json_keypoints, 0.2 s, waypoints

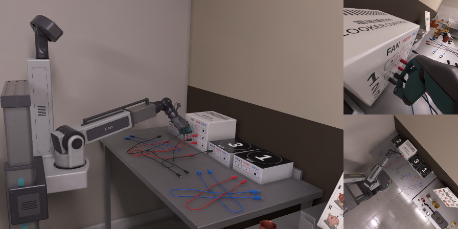R 761 107 78, 37 16 -91, 29 -96 -5, 0, tips 19 36 104, 19 59 104, 7 32 69, -8 28 64, -17 31 56. Base. Camera -127 -1646 683, 40 89 -24, 92 -40 3
{"arm": {"points": [715.7, 87.2, 187.9, 757.7, 116.1, 78.8, 763.5, 97.0, 77.8], "thumb": [18.7, 35.7, 104.0], "index": [18.8, 59.2, 103.5], "middle": [7.2, 32.5, 69.5], "ring": [-7.8, 28.3, 64.0], "little": [-16.8, 30.5, 56.1]}, "base": [0.0, 0.0, 0.000]}

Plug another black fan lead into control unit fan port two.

{"arm": {"points": [718.7, 85.4, 187.7, 760.0, 116.3, 78.9, 766.1, 97.3, 77.7], "thumb": [19.9, 42.1, 100.8], "index": [20.1, 52.1, 99.3], "middle": [7.1, 33.0, 69.3], "ring": [-8.1, 28.4, 62.7], "little": [-16.1, 30.6, 56.6]}}
